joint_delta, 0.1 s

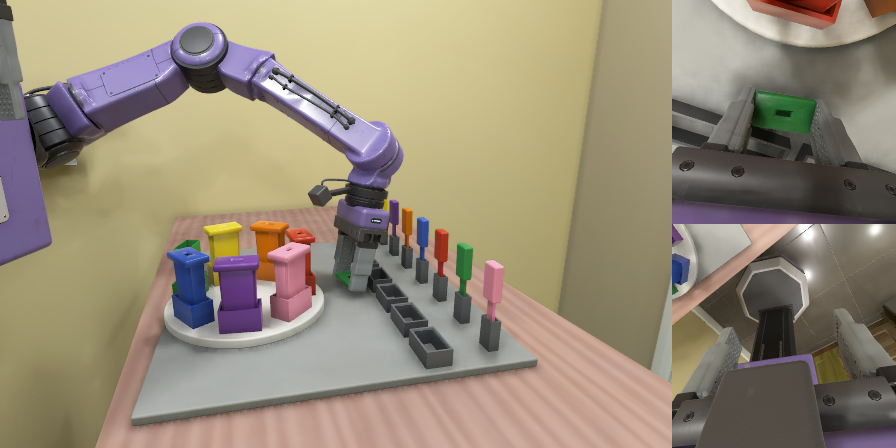R joints 152 44 70 116 100 117 -152, 335 -130 1177, 0 0 -100, 0 -100 0, 94. L joints 121 24 24 72 -7 -80 66, 573 266 899, -17 -11 -98, -52 85 0, 54. Torso joints 720. Base. Camera 646 -385 1174, -14 95 -27, 99 14 -1

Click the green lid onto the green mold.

R501501500501500500500500 L528501499505516471513489 B500500500
